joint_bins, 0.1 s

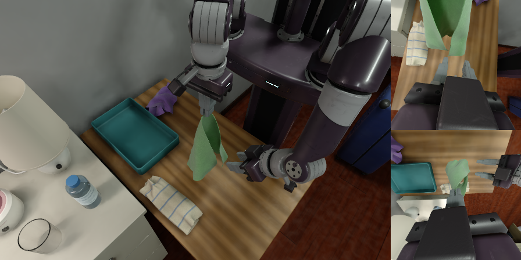R joints -32 35 -19 111 0 54 -155, 405 25 353, 0 -1 -100, -13 99 -1, 2. L joints 15 17 60 83 57 51 -157, 384 127 184, 0 -67 -74, -100 4 -3, 37. Torso joints 814. Base. Camera 706 275 790, -43 -42 -80, -68 73 -2

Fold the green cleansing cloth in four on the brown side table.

129 128 128 128 128 128 121 5 127 128 128 128 129 127 128 101 128 128 128 128
